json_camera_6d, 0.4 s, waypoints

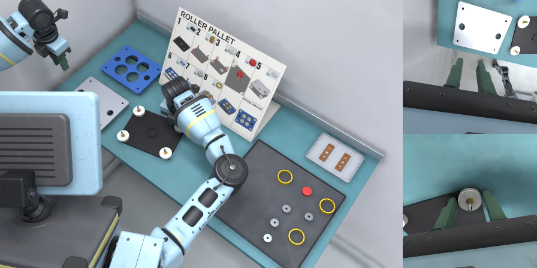R -74 -28 1411, 2 50 87, 88 40 -25, 50. L -437 -220 1263, 2 49 87, 79 52 -31, 27. Base. Camera 1231, -2 -50 -87
{"right": {"position": [-0.074, -0.028, 1.411], "rotation": [0.472, -0.768, 0.433, 0.881, 0.402, -0.248], "gripper": 0.050}, "left": {"position": [-0.437, -0.220, 1.263], "rotation": [0.607, -0.697, 0.382, 0.795, 0.523, -0.308], "gripper": 0.027}, "base": [0.000, 0.000, 0.000]}

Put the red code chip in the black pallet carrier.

{"right": {"position": [-0.067, -0.051, 1.361], "rotation": [0.472, -0.768, 0.433, 0.881, 0.402, -0.248], "gripper": 0.050}, "left": {"position": [-0.437, -0.219, 1.263], "rotation": [0.607, -0.697, 0.382, 0.795, 0.523, -0.308], "gripper": 0.027}, "base": [0.000, 0.000, 0.000]}
